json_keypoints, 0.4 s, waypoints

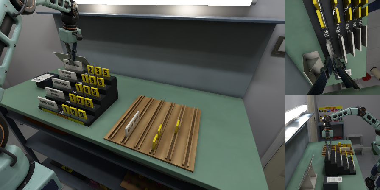R 599 308 217, -1 21 -98, -100 0 1, 7. Base. Camera -7 -391 505, 78 32 -53, 39 -92 1
{"arm": {"points": [600.4, 282.4, 334.5, 612.3, 308.1, 217.1, 585.5, 308.2, 217.5]}, "base": [0.0, 0.0, 0.000]}

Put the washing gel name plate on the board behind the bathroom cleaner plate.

{"arm": {"points": [600.5, 282.3, 324.2, 609.1, 308.1, 206.8, 589.1, 308.2, 207.1]}, "base": [-0.1, -0.1, 0.000]}
